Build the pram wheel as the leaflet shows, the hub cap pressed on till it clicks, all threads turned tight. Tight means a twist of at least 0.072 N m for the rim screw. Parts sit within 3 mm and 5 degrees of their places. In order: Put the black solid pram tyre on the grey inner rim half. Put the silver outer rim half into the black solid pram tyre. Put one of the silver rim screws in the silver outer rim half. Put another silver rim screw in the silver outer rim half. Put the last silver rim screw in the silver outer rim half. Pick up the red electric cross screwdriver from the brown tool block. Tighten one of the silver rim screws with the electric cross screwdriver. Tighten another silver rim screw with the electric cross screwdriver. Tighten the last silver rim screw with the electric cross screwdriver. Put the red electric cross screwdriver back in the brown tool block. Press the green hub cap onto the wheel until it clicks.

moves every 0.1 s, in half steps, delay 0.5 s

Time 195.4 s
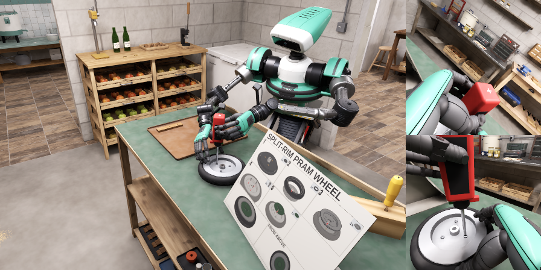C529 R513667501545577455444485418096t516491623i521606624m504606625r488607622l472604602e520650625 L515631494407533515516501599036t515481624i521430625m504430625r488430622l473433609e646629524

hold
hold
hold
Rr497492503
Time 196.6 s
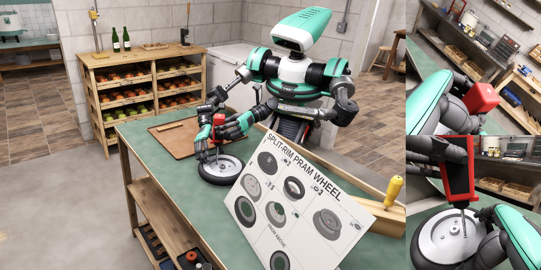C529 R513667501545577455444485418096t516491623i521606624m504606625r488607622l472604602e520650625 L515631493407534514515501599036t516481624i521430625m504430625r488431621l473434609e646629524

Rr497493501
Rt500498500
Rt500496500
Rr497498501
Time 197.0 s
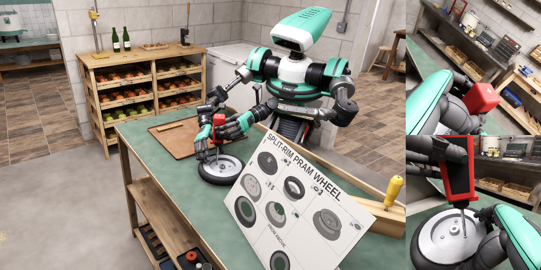C529 R513667501544577455444484419096t516491623i521606624m504606625r488606622l472604602e520650625 L515631493407534513515501599036t516481625i521430625m504431625r488431621l473434609e646629524

Rr499502500
Rr501504500 Li499518495m500512496
Rr502503499 Lt507458484i499516495r500507498l500503499
hold
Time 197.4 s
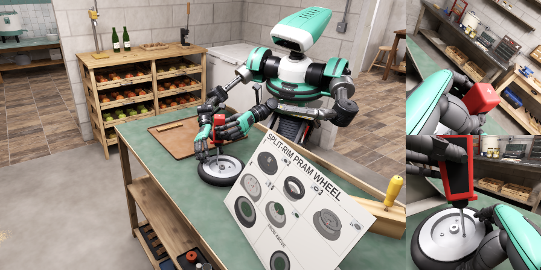C529 R513668501544578455444484419096t515490623i521606624m504606625r487602622l472604602e520650625 L515631493407534513514501599036t515481625i521431625m504430625r488430621l473434609e646629524

Lt507457484l499503500
Rr502500500 L498508498504498498500
L498504498504496498500
L498504502504492500500
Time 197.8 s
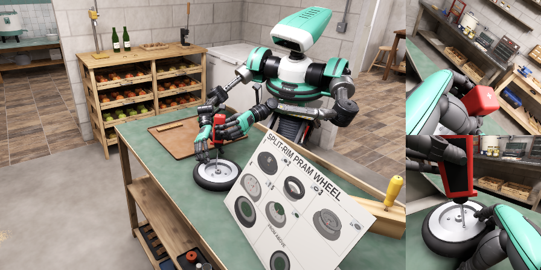C529 R514669501544578456444485419096t515488623i521606624m504607625r485606622l471605602e520650625 L515631493407534514516502599036t510482624i521432625m504430625r488428622l473430609e646629524

L498504506502490500500
L498504508502490500500t507458484i500518495r500505499l500503500
L498506504504490500500
L498502502504490500500
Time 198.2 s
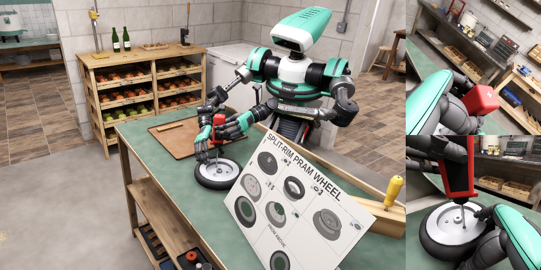C529 R514669501545578456444486418096t515488623i521606624m504607625r486607621l472605602e520650625 L515631493407534513515502599036t512482624i521431625m504430625r488428621l472431609e645629524

L498498502502492500500
L498490502502496500500t508457484
L498480502e498484498
L502472496504504500500
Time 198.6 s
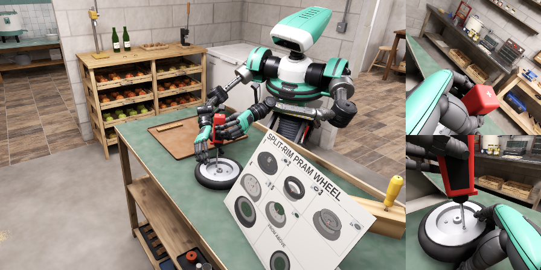C529 R514669501545578456444486418096t515488623i521606624m504607625r487608621l472605602e520650625 L515630493406534506507502600036t512482624i522431625m504430625r488428621l472431609e644631525

L508472482502506500500t506458484i498520494l500503500
L511482464502510500500
L515492450500514500500
L517498442500516500500i500522493r501505499l500499500
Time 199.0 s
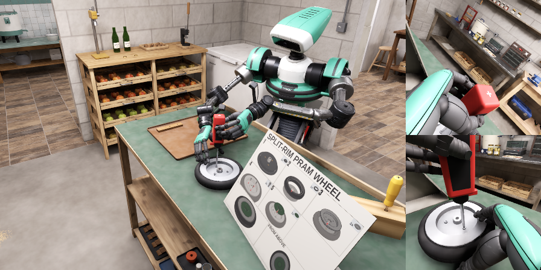C529 R513669501545578456444486418096t515488623i521606624m504606625r487607621l472605602e520650625 L514630493406534502503502600036t513481624i522431625m504430625r488428621l472431609e643630525

L517498448500514500500
L511496470500508500500
Lt503459484l501501500
L500500500
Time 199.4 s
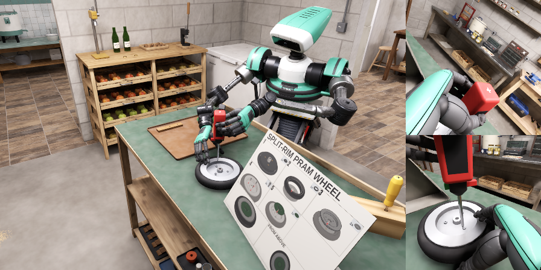C529 R514669501545578456444486418096t515488623i521606624m504607625r487608621l472605602e520650625 L516626489406534507508500600036t516480624i520430626m503430625r488430621l472434610e645626524

hold
Rr500499501
Lt502459484
hold
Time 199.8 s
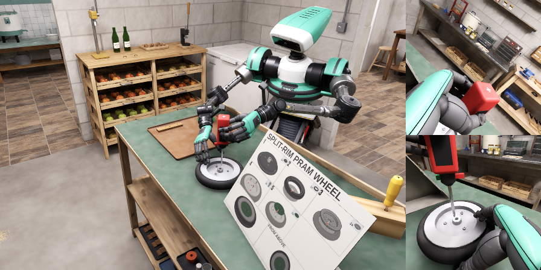C529 R514669501545578456444486418096t515488623i521606624m504606625r487608621l472605602e520650625 L519625480407534515516500599036t516480624i520430626m503430625r488430621l472433609e647624523

hold
hold
hold
hold
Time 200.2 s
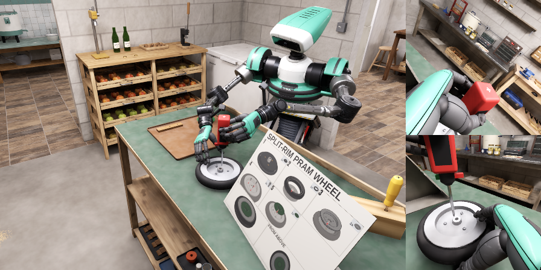C529 R514669501545578456444486418096t515488623i521606624m504607625r487608621l472605602e520650625 L518626480407534515516500599036t516480624i520430626m503430625r488430621l472433610e647624523

Lt501459485r500504499
hold
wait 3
Ll502502499
hold
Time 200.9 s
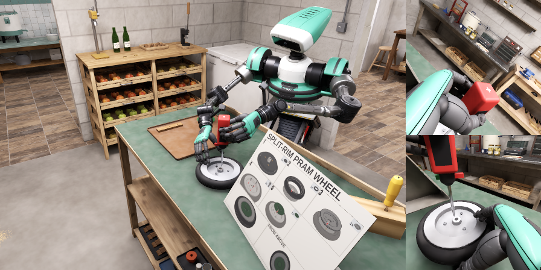C529 R514669501545578456444486418096t515488623i521606624m504607625r487608621l472605602e520650625 L518626480407534515516500599036t516480624i520430626m503430625r488430621l472433610e647624523

hold
hold
hold
hold
hold
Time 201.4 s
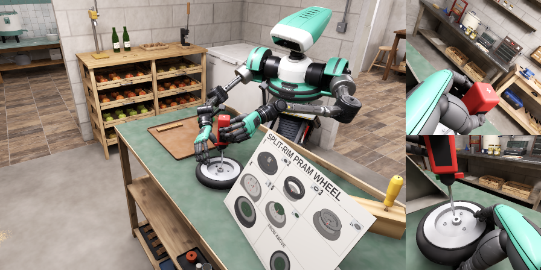C529 R514669501545578456444486418096t515488623i521606624m504607625r487608621l472605602e520650625 L518626480407534515516500599036t515480624i520430626m503430625r488430621l472433609e647624523

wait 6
Lt501459484m501512496l500501500
hold
hold
hold
hold
hold
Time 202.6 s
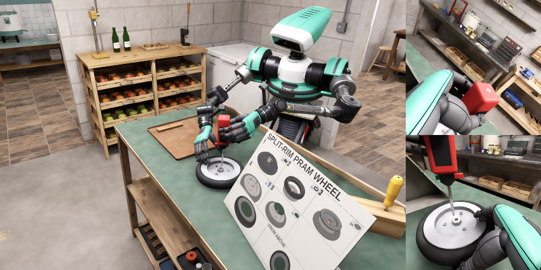C529 R514669501545578456444486418096t515488623i521606624m504606625r487608621l472605602e520650625 L518626480407534515516500599036t515480624i520430626m503430625r488430621l472433609e647624523

hold
hold
hold
hold
Lt501459485l502502500
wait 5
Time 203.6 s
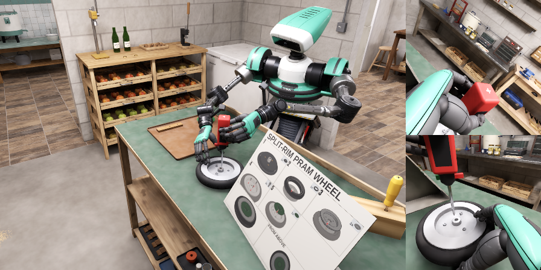C529 R514669501545578456444486418096t515488623i521606624m504606625r487608621l472605602e520650625 L518626480407534515516500599036t514480624i520430626m504429625r488429621l472433609e647624523

hold
hold
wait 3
Lt503459485r500505499l501502499
hold
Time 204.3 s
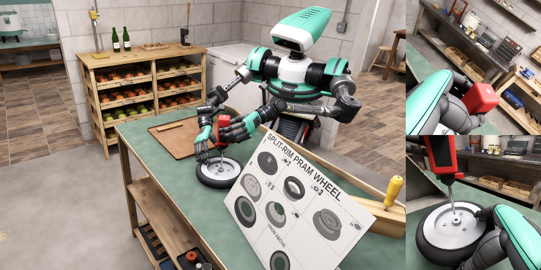C529 R514669501545578456444486418096t515488623i521606624m504606625r487608621l472605602e520650625 L518626480407534515516500599036t514480624i520430626m504429625r488429621l472432609e647624523

hold
hold
hold
hold
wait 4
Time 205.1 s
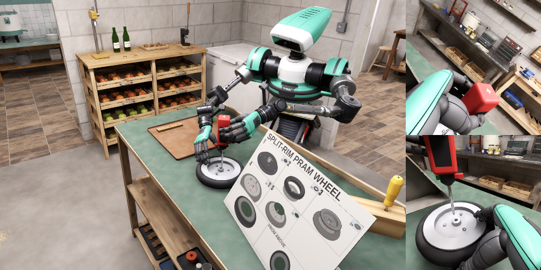C529 R514669501545578456444486418096t515488623i521606624m504606625r487608621l472605602e520650625 L518626480407534515516500599036t514480624i520430626m504429625r487429621l472432609e647624523

hold
hold
hold
hold
hold
hold
hold
Lt504459485l500501500
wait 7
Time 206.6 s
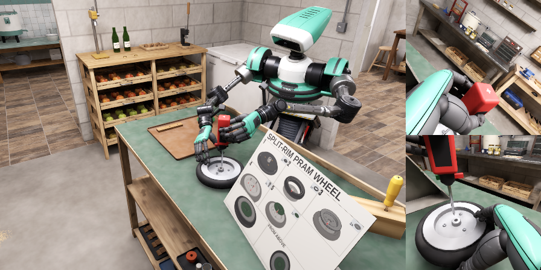C529 R514669501545578456444486418096t515488623i521606624m504606625r487608621l472605602e520650625 L518626480407534515516500599036t514480624i520430626m504429625r487429621l472432609e647624523

hold
hold
hold
hold
Rr500499500
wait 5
Ll501502500
R500498500 L498498498
R500484498 L490496490e488488502
R498470492 L482496482e476482504
R492472478 L480496480
R489486468 L484498484
R489500466 L492498490
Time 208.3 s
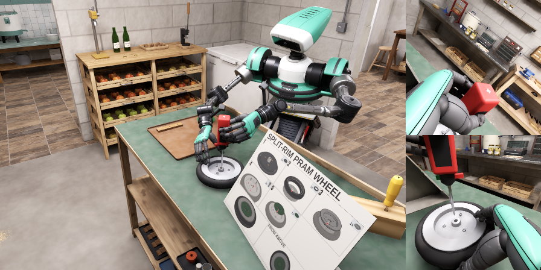C529 R514669501545578456444486418096t515488623i521606624m504606625r488607621l472605602e520650625 L518626480407534515516500599036t514480624i520430626m504429625r487429621l472433609e646624523

R492506472
R496512486
R500512496
R500518502
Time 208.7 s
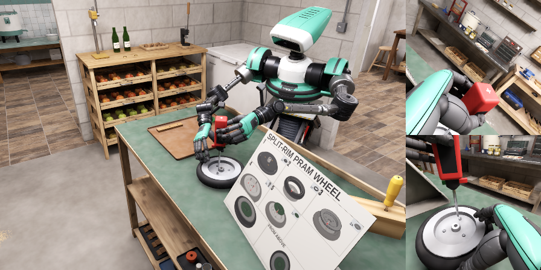C529 R512665498546578457444487418096t515488623i521606624m504606625r487607622l472605602e521647620 L515626477407534515516500599036t515480624i520430626m504429625r487429621l472433609e641621524

R502520502
hold
R502516500
Rt496502501r498498501
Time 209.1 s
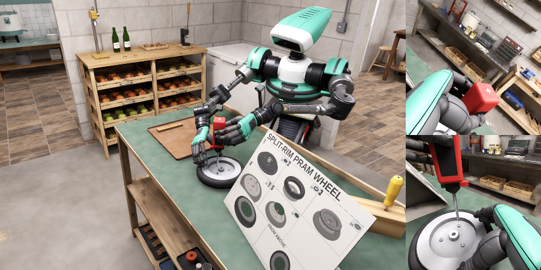C529 R511667493546578457444487418096t515488623i521606624m504606625r487607622l472605602e523645616 L514626476407534515516500599036t515480624i520430626m504430625r487429621l472433609e641621524

Rr497498501
Rt495503501 L500500498
Rt494504501 L500508498
Rr496498501 L500516498
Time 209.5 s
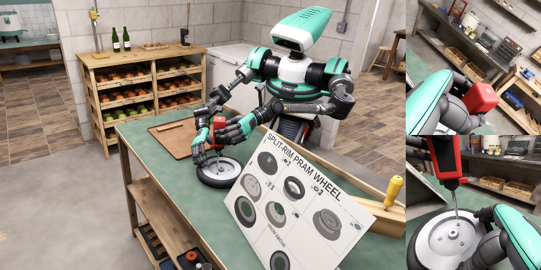C529 R511667493546577456444486418096t518486623i521606624m504606625r489608621l472605602e523646616 L514626476407534515516500599036t515480624i520430626m504430625r487429621l472433609e641621524

Rt494504501r496497501 L500514498
Rt494504501 L500504498
Rt494505501
Rt493505501
Rt493506501r496496502
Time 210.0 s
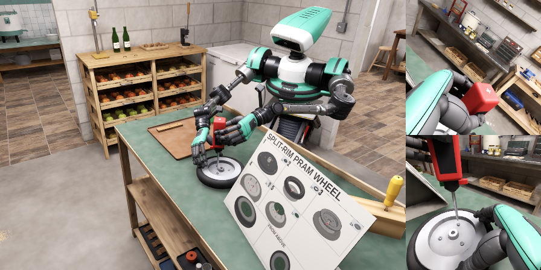C529 R511667493545577456444486418096t517486623i521606624m504606625r489608621l472605602e523646616 L514627476407534515516500599036t515480624i520430626m504430625r487429621l472433609e641622524

L500504498
L498506496
Rt493507502 L498508496
Rr497495501 L498508498
L498510500
Rt494507502r497495501 L498512498
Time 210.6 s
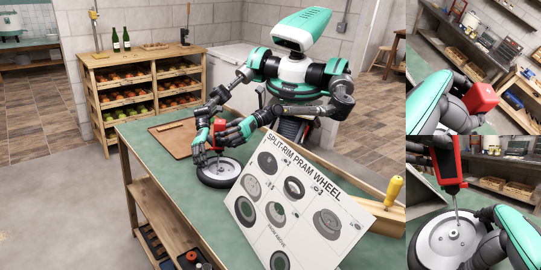C529 R511667493546577456444486418096t516486622i521606624m504606625r487608622l472605602e523646616 L515628476407534515516500599036t515480624i520430626m504430625r487429621l472433609e641622524

Rt493508502 L498516498
Rr498494502 L498518498t501459485i500522493l501502500
L498518498
Rr498493502
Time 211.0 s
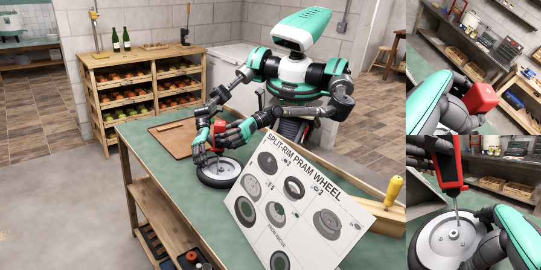C529 R511667493545577456444486418096t515486623i521606624m504606625r487608621l472605602e523646616 L514629476407534515516500599036t515480624i520430626m504430625r487430621l472433609e641623525

hold
hold
Rr498492502
Rr499492502
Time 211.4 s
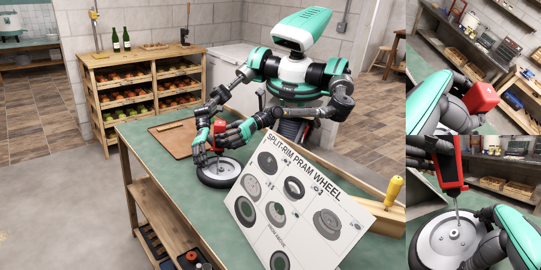C529 R511667493546577456444486418096t515487623i521606624m504606625r487609621l472605602e523646616 L515630476407533515516501599036t516480624i521430626m504430625r488430621l473433609e641624525

Rt494508502
Rr499492502
hold
hold
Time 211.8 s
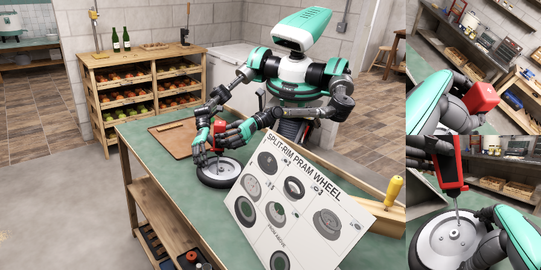C529 R511667493546577456444486418096t515487623i521606624m504606625r487608621l472605602e523646616 L515630476407533515516501599036t516480624i522430626m504430625r488430621l473433609e641624525

hold
hold
Rr498492502
hold
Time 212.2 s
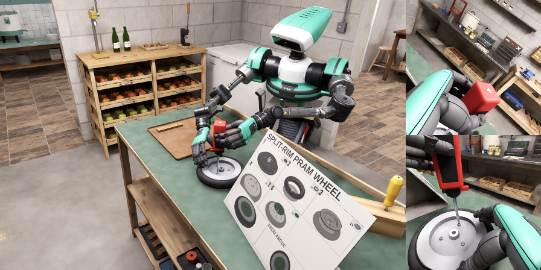C529 R511667493545577456444486418096t515487623i521606624m504606625r488607621l472605602e523646616 L515630476407533515516501599036t516480624i522430626m504430625r488430621l473433609e641624525

hold
Rt493509501
hold
hold
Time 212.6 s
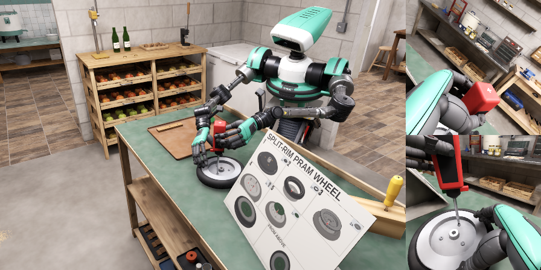C529 R511667493546577456444486418096t515487623i521606624m504606625r488607621l472605602e523646616 L515630476407533515516501599036t516480624i522430626m504430625r488430621l473433609e641624525

hold
Rt493510502
hold
L498512496
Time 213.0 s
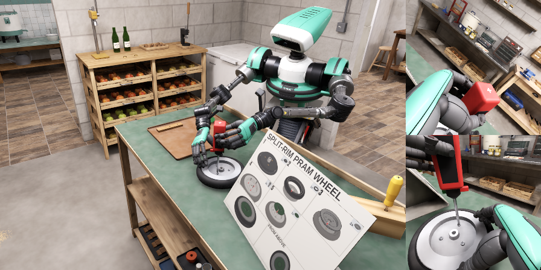C529 R511667493546577456444486418096t515487623i521606624m504606625r488606622l472605602e523646616 L515630476407533515516501599036t516480624i522430626m504430625r488430621l473433609e641624525

hold
Rr498494502 Lt499459485m500512497
hold
Rt493511502
